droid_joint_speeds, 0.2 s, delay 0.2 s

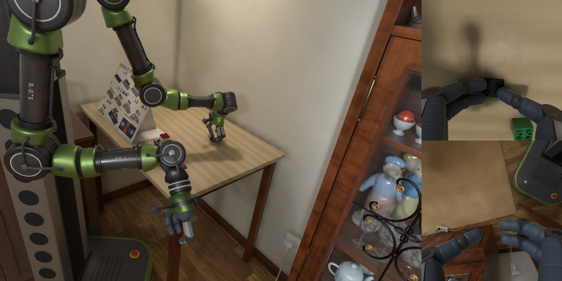R joints -6 -19 116 -43 -81 -114, 370 -278 58, -1 -12 -99, -51 86 -10, 25, tips 0 -22 130, 12 20 130, -12 20 130. L joints 17 15 73 -39 -98 -76, 494 416 8, 0 0 -100, -53 85 0, 15, tips 0 16 130, 12 -16 131, -12 -16 131. Torso joints 675. Base. Camera 384 -860 698, 7 87 -48, 99 -2 11

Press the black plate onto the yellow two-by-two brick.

[0.00, 0.00, 0.00, 0.00, 0.00, 0.00, 0.80, 0.000, 0.000, 0.000, 0.000, 0.000, 0.000, 0.000, 0.000, 0.000, 0.00, -0.02, 0.18, -0.02, -0.12, -0.10, 1.00, 0.000, 0.000, 0.000, 0.000, 0.000, 0.000, 0.000, 0.000, 0.000, 0.000, 0.000, 0.000, 0.00]
